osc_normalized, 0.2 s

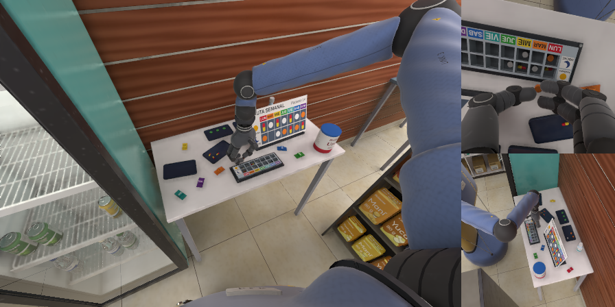R 675 -192 34, 0 0 -100, -30 95 0, 4, tips 0 -15 159, 15 13 160, -15 10 160. Base. Camera 135 -22 685, 66 -14 -74, -21 -98 0

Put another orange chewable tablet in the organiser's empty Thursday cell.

[-0.113, -0.224, -0.012, -0.009, 0.001, -0.085, 0.98, 0.000, 0.000, 0.000, 0.000, 0.000, 0.000, 0.000, 0.000, 0.000, 0.000, 0.000, 0.000]
